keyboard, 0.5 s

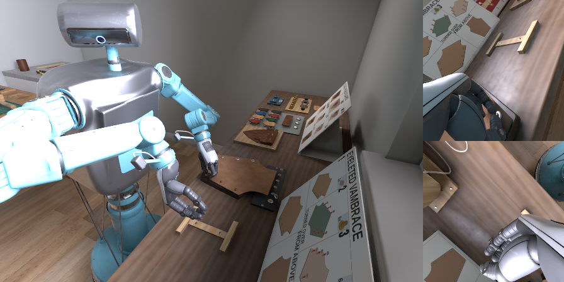R -23 408 391, 85 34 -40, -31 94 14, 12, tips 15 34 124, 21 60 125, 4 61 125. L -7 546 702, 0 100 0, -58 0 81, 0, tips 17 -37 105, 19 -56 106, 6 -43 70. Base. Camera 569, 1 49 87, 100 -1 0

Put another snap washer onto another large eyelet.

L> d47 r13 s28 q3 z12 thumb 0 8 2 index -1 -8 1 middle 0 0 3
